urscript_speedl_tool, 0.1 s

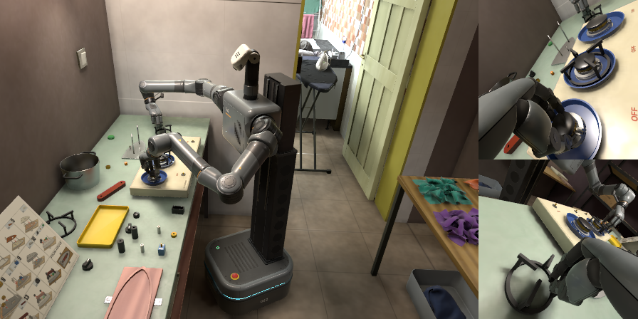R -442 891 1912, 5 99 -10, 48 -11 -87, 0, tips 17 39 123, 24 55 124, 6 54 124, -14 43 56. L -350 848 1336, 1 100 3, 69 2 -72, 35, tips 17 -18 124, 26 -70 125, 6 -68 124, -14 -43 56. Base. Camera 1762, 2 50 87, 100 -4 0

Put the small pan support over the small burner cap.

speedl(in_tool([0.000, 0.000, 0.000, 0.00, 0.00, 0.00]), a=5) # right
rq_move(254) # right
set_thumb([0.000, 0.000, 0.000]) # right
set_index([0.000, 0.000, 0.000]) # right
set_middle([0.000, 0.000, 0.000]) # right
set_ring([0.000, 0.000, 0.000]) # right
speedl(in_tool([0.000, 0.000, 0.000, 0.00, 0.00, 0.00]), a=5) # left
rq_move(201) # left
set_thumb([0.000, 0.050, 0.010]) # left
set_index([0.000, -0.030, 0.010]) # left
set_middle([0.000, -0.028, 0.017]) # left
set_ring([0.000, 0.000, 0.000]) # left
set_base([0.000, 0.000, 0.00])
